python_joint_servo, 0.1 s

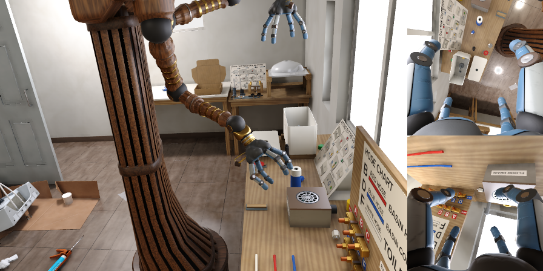R joints -89 45 138 117 164 37 95, 512 -401 245, 51 -49 -71, 83 49 25, 129, tips 0 -74 179, 74 0 179, 0 74 179, -75 0 179. L joints 31 100 -80 98 -79 97 -61, 674 58 755, 2 -2 -100, -65 -76 0, 195, tips 0 110 179, 110 0 179, 0 -110 179, -110 0 179. Torso joints 656. Base. Camera 201 -1575 952, 2 92 -38, 99 -6 -10
right.servo_j([-1.556, 0.780, 2.417, 2.038, 2.856, 0.649, 1.652])
right.gripper.move(0.129)
right.move_thumb(0.000, -0.074, 0.179)
right.move_index(0.074, 0.000, 0.179)
right.move_middle(0.000, 0.074, 0.179)
right.move_ring(-0.075, 0.000, 0.179)
left.servo_j([0.533, 1.753, -1.395, 1.710, -1.381, 1.686, -1.073])
left.gripper.move(0.195)
left.move_thumb(0.000, 0.110, 0.179)
left.move_index(0.110, 0.000, 0.179)
left.move_middle(0.000, -0.110, 0.179)
left.move_ring(-0.110, 0.000, 0.179)
torso.move(0.656)
base.move(0.000, 0.000, 0.000)

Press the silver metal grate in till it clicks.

finish()
